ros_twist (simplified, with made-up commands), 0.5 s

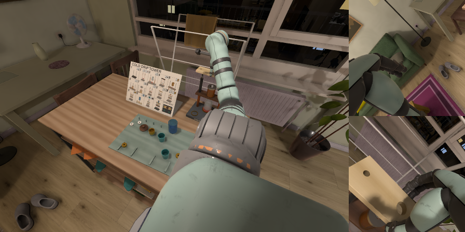R 162 -793 314, 0 1 -100, -6 -100 -1, 49, tips 14 8 105, 20 70 105, 6 70 105. L 461 317 527, 0 0 -100, -100 0 0, 81, tips 13 10 103, 18 -89 104, 3 -90 105. Base. Head -63 46. Camera 30 -73 698, 31 -62 -72, -89 -46 0

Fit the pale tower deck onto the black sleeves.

right_twist: {linear: {x: -0.017, y: -0.032, z: -0.031}, angular: {x: 0.00, y: 0.00, z: 0.00}}
right_gripper: {position: 0.034}
right_thumb: {thumb_x: 0.000, thumb_y: 0.000, thumb_z: 0.000}
right_index: {index_x: 0.000, index_y: 0.000, index_z: 0.000}
right_middle: {middle_x: 0.000, middle_y: 0.000, middle_z: 0.000}
left_twist: {linear: {x: 0.000, y: 0.000, z: 0.000}, angular: {x: 0.00, y: 0.00, z: 0.00}}
left_gripper: {position: 0.081}
left_thumb: {thumb_x: 0.000, thumb_y: 0.000, thumb_z: 0.000}
left_index: {index_x: 0.000, index_y: 0.000, index_z: 0.000}
left_middle: {middle_x: 0.000, middle_y: 0.000, middle_z: 0.000}
cmd_vel: {linear: {x: 0.000, y: 0.000}, angular: {z: 0.000}}
head: {pan: 0.00, tilt: 0.00}
